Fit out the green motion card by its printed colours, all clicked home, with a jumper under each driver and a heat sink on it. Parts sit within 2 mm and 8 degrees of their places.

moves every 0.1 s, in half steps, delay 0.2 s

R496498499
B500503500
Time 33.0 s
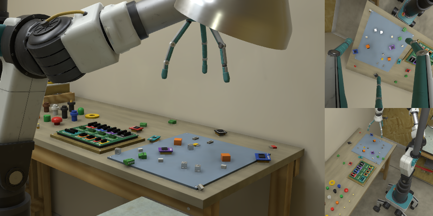C513 R528542542500600500430500572175t500404700i583548700m417548700e540483455

B499512501
B498523503
R490496508 B498535504
B497546505
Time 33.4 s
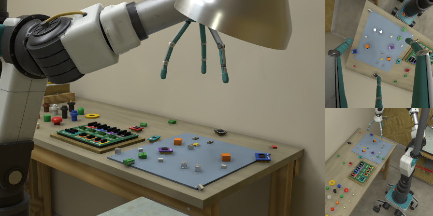C513 R525543544499600501430499571175t500404700i583548700m417548700e537482459

B497554505
B496560506
B496563507
B495565507
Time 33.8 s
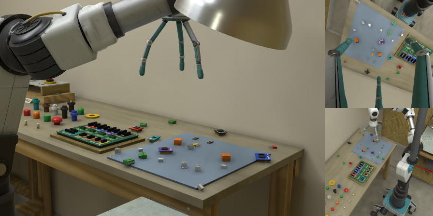C513 R506542562500600500429500570175t500404700i583548700m417548700e521482477

B496565507
B496563507
B496558506
B496552505
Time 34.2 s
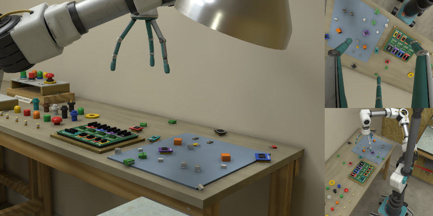C513 R483542583500600500427500569175t500404700i583548700m417548700e500482497

B497544505
R502498495 B498535504
B499524503
B499512501
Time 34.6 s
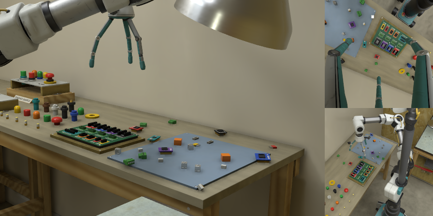C513 R467542597500600500426500567175t500404700i583548700m417548700e485483510

hold
hold
hold
hold
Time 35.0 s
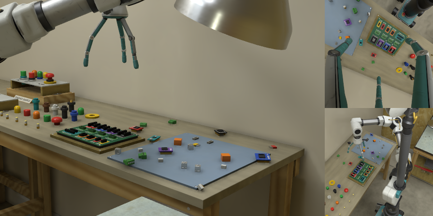C513 R465542599500600500426500567175t500404700i583548700m417548700e483483512

hold
hold
hold
hold
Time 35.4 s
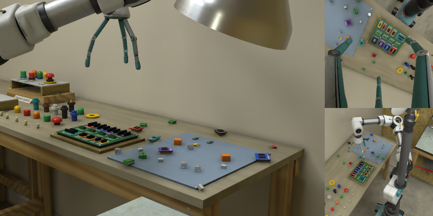C513 R465542599500600500426500567175t500404700i583548700m417548700e483483513

hold
Rt500502500i498499500m502499500
Rt500508500i493496501m507496501
Rt500526505i476486506m524486506
Rt500531506i473484506m527484506
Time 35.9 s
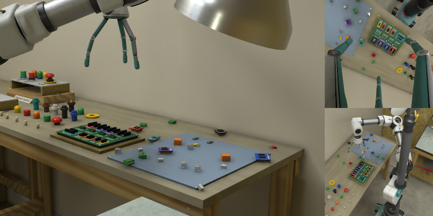C513 R465542599500600500426500567172t500408700i580546700m420546700e483483513

Rt500531504i473484504m527484504
Rt500529501i472484501m524486501
Rt500522499i473485499m519489499
Rt500517497i473485497m515492498
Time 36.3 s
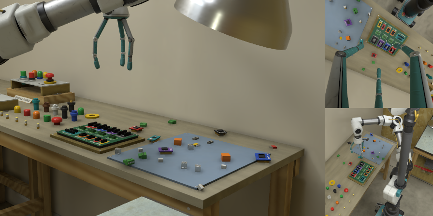C513 R465542599500600500426500567090t500449706i544525706m455526706e483483513

Rt500512496i474485494m511494496
Rt500511495i474485492m509495496
Ri475486490m507496496
Rt500503499i476486488
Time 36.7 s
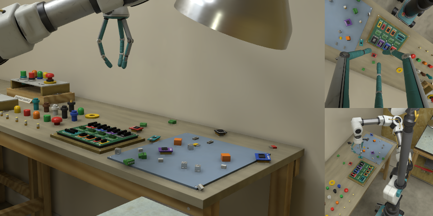C513 R465542599500600500426500567034t500470701i508505700m473516702e483483513

Ri477487486
Ri479488485
Ri485491487
Ri491494489
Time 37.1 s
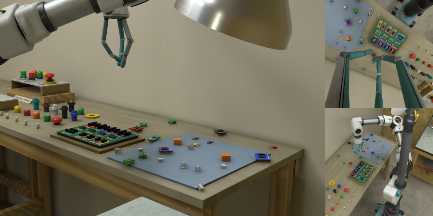C513 R465542599500600500426500567040t500473700i477487683m477513700e483483513

R494496500i495497490
R492496501i496498491
Ri496498491
Ri497498491
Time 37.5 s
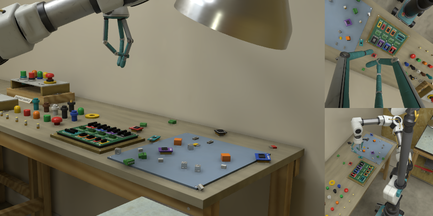C513 R465542599500600500426500567048t500473700i467481668m477513700e483482513

Ri497498491
Ri498499491
Ri498499491
R497498499i499500496
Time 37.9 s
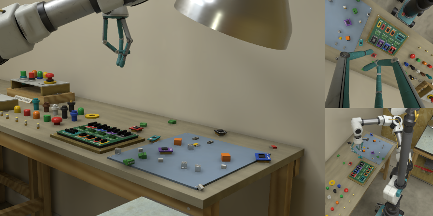C513 R465542599500600500426500567051t500473700i463479656m477513700e483482513

R498500494503496501500i499500496
R502508482503486503500i500500496
R509524461509470507500i500499496
R518540436516452509500i500500496
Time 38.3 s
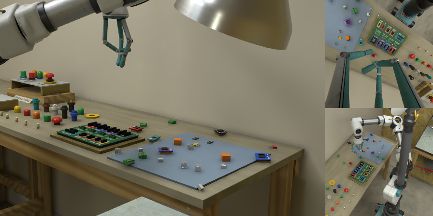C513 R465543598499600501424499565052t500473700i462478649m477513700e483483511

R524558413524434513500i499500495
R529568396530420513500i499500495
R531576389536414511500i500500495
R530578387539412508500i500500496
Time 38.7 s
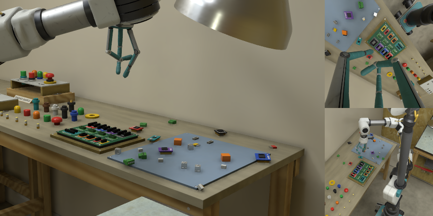C513 R468552585490599512406486533053t500473700i461478643m477513700e484498490

R530578387542414504500i500500496
R530578387545414501500i500500495
R530578387550416497500i500500495
R532578387553418494500i500500495e404562383
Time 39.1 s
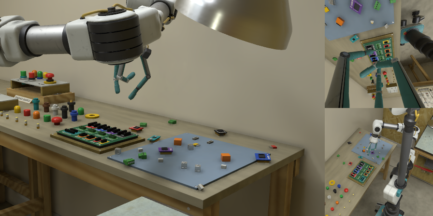C513 R473566566475593527405482476053t500473700i461478637m477513700e474516461

R531578389555420489500i500500495e404556402
R532578391557424486500i500500495e416548424
R529574396558430484500i500500496e426538439
R525568404553438483500i501500496e443534459
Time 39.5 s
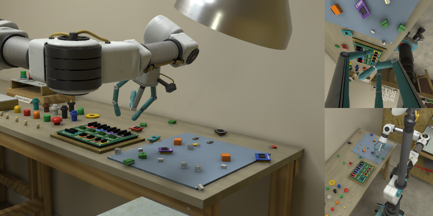C513 R479580547462583542428502431053t500473700i461478630m477513700e457526442

R519556423545450484500i501500496
R514540444536464487500i501500496
R507524466523478492500i500500497
R502510482511488494500
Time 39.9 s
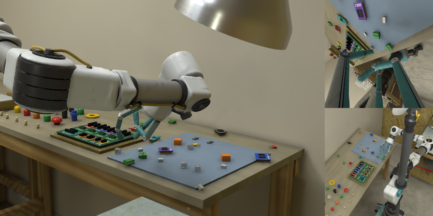C513 R482590533454572552454530416052t500473700i462478624m477513700e448531436

R500502494503494497500
hold
hold
hold
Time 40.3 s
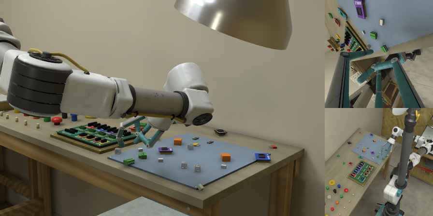C513 R483592530453571553460536416052t500473700i462478623m477513700e448532435

hold
R496506499
R496514499
R496528499
R496536501
R496540501
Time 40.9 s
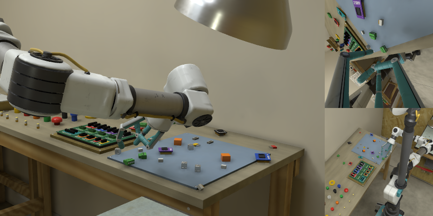C513 R483594530452571552460535416052t500473700i462478623m477513700e448532436

R496540501
R498532501
R497524499
R497514499
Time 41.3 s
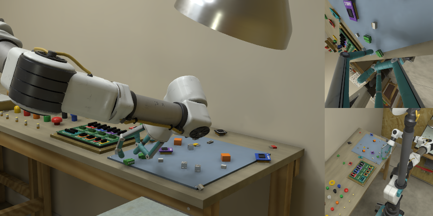C513 R483601530452571552460535416052t500473700i462478623m477513700e449531436

Re508488504
R498500501
hold
hold
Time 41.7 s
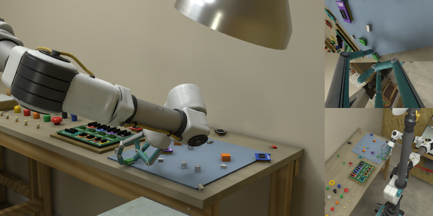C513 R483604530452571552460535416052t500473700i462478623m477513700e450529437

R496498499500498500500
hold
hold
hold
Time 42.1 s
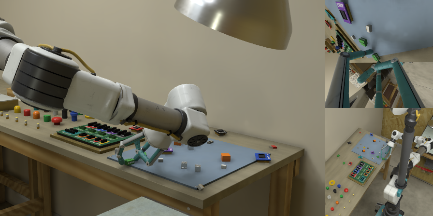C513 R483604530452571552460535415052t500473700i462478623m477513700e450529437

Rt500508500m507496500
hold
Rt500507500m506496500
Rm504498500
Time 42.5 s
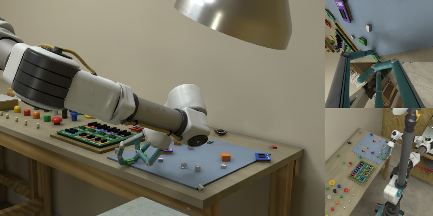C513 R483604530452571552460535415044t500479700i462478623m482511700e450529437

Rt500506499m506496499
R498498501t500507498m508494498
Rt500509497m510493497
Rm510491496
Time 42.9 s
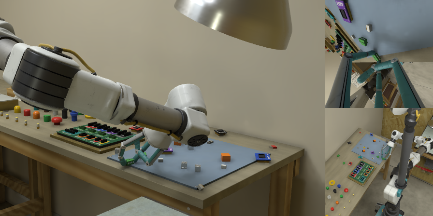C513 R483604530452571552460535415042t500481700i462478623m483511700e450529437

Rt500509497m509490496
Rt500509497m508488496
hold
hold
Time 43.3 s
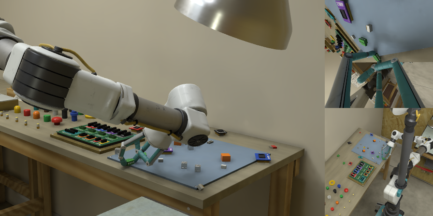C513 R483604530452571552460535415041t500482699i462478623m484511700e450529437

R497496499
R497492499
R496484499
R496476501
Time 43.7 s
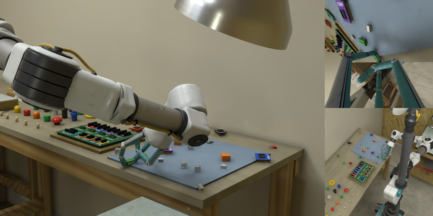C513 R483604530452571552460535415041t500483699i462478623m484511700e450529437

R496472501
R498474501
R496480499
R497486499
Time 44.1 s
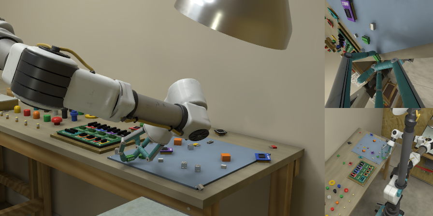C513 R483600530452571552460535415041t500483699i462478623m484511700e449529436

hold
hold
hold
hold
hold
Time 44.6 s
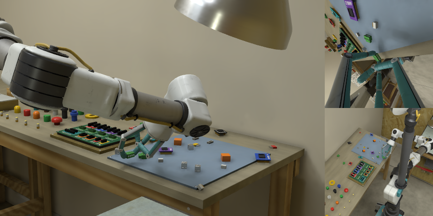C513 R483599530452571552460535415041t500483699i462478623m484511700e449529436

R494496506496502501500
R489492517491504503500
R474486541476510511500
R460478567460516518500
R443470597441524525500
R431466618427530528500
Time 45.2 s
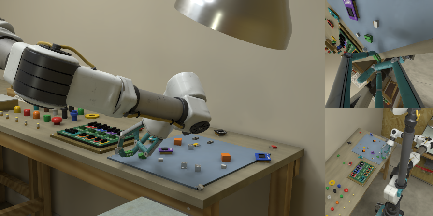C513 R480598534451573547456526414041t500483699i462478623m484511700e454527439

R423462629419536524500
R422462634416540519500
R420462632414542514500e607456676
R420464632414542509500e594444700
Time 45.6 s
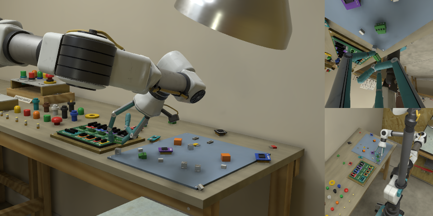C513 R468592553445580523440480423041t500483699i462478623m484511700e473520460

R420464632414542503500e574436720
R420466632413542495500
R418468633413540488500
R415476632416540483500
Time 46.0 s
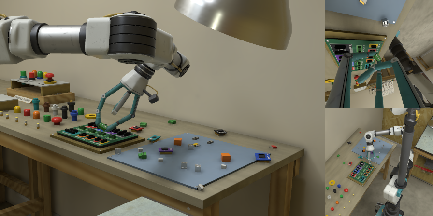C513 R455587575442581493427444461041t500483699i462478623m484511700e488509498

R419482626420536477500e469464736
R425490618426532475500
R439506596439526477500
R451526572455520480500
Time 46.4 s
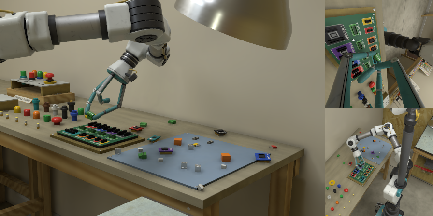C513 R441583597446576464417445510041t500483699i462478623m483511700e485503541

R469542543472512487500
R482548521487506492500
R492538507
R496524501
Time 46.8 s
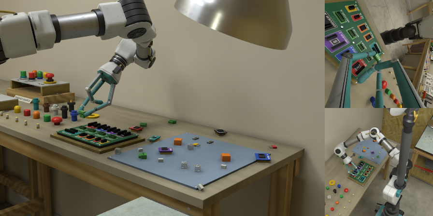C513 R434587608449569450414460532041t500483699i462478623m483511700e477507561

hold
hold
hold
hold
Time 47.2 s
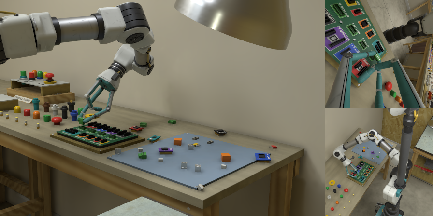C513 R433591609449569449414461533041t500483699i462478623m483511700e477508562

R497498499499500498500
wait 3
R500500500
R504502499
R504506499497500499500
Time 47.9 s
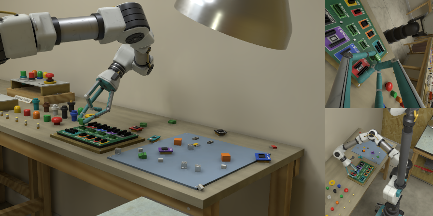C513 R434592609449570449414462533041t500483699i462478623m483511700e477508562

R501508497
R497508499
R497506499500500500500
R497504499
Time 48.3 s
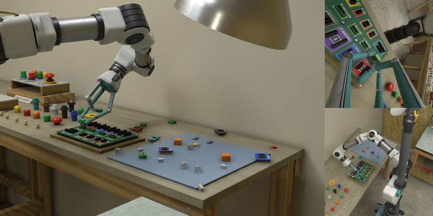C513 R434593608449569449414462534041t500483699i462478623m483511700e477509562

hold
hold
hold
hold
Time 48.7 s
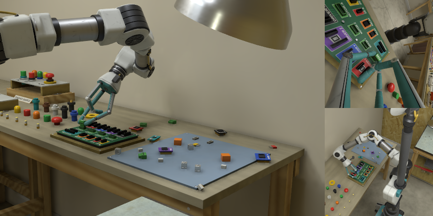C513 R434594608449569449414462534041t500483699i462478623m483512700e477510562

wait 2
R497498499
R497496499
R497492499
R497490499
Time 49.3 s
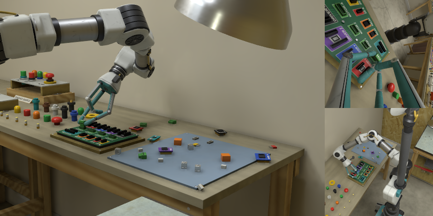C513 R434594608449569449414462534041t500484699i462478623m483512700e477510562

R497490499
R496492499
hold
hold
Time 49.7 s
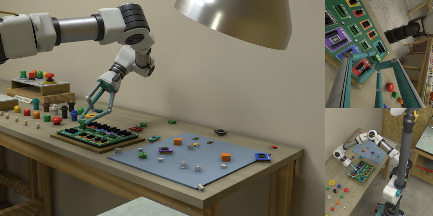C513 R434592608449569449414462534041t500483699i462478623m483511700e477509562

R498496501
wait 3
R496500499
hold
R496504499
R496504501
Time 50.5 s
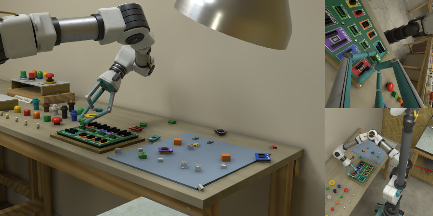C513 R434592608449569449414462534041t500483699i462478623m483511700e477509562

R498506501
R498504501
R497502499
hold
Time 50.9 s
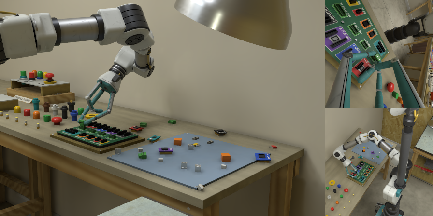C513 R434593609449569449414462534041t500483699i462478623m483511700e477510562

hold
hold
hold
hold
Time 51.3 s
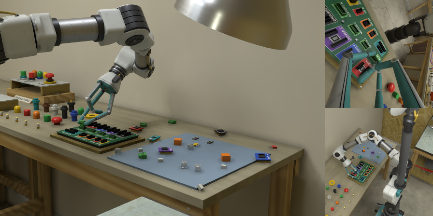C513 R434594609449569449414462534041t500483699i462478623m483512700e477510562

hold
Rt500493499m493504500
Rt500494499
Rt500494499m493505500
Rt500494501m497501500
Rm500499500
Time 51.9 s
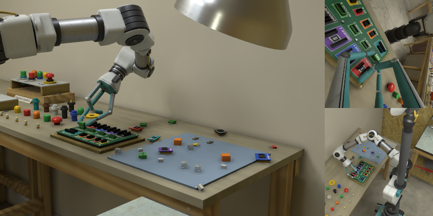C513 R434594608449569449414462534050t500477698i462478623m477515700e477510562

Rt500498502m501498500
hold
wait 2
R496490499504498501500
R493480498511494500500
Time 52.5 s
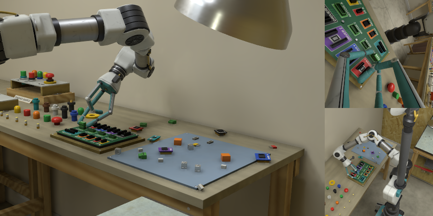C513 R434594608449569449414462534053t500473700i462478623m477514700e477510562

R487462494527484497500
R481450490544472493500
R473452484561458487500
R467468480570446482500e518426419
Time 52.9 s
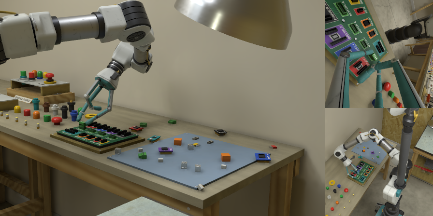C513 R433589608455577455411459521053t500473700i462478623m477514700e479504557

R467490480570438477500
R471506483565438475500
R476516485551448476500
R481516490538460480500
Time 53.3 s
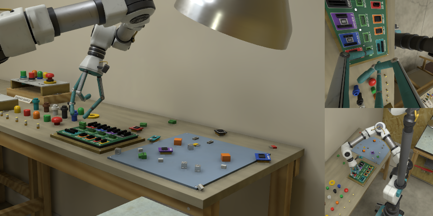C513 R430588606478596480408473473053t500473700i462478623m477514700e481492544

R487510494523474486500
R492506496512486492500
hold
R497504499
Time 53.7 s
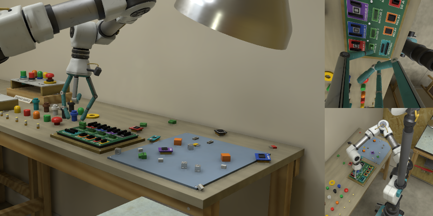C513 R428590606491599495413490451053t500473700i462478623m477514700e481489540

R498506501
R498510501
R498512501
R497514499m500499499
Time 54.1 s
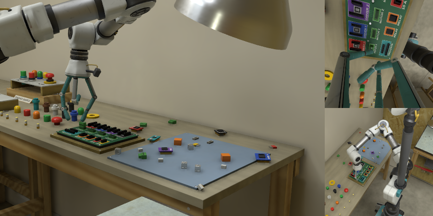C513 R428592606491599495413490451052t500474699i462478623m477514700e482489541

R496516499t500498501
R496518499t500495502
Rt500492503
Rt500490504
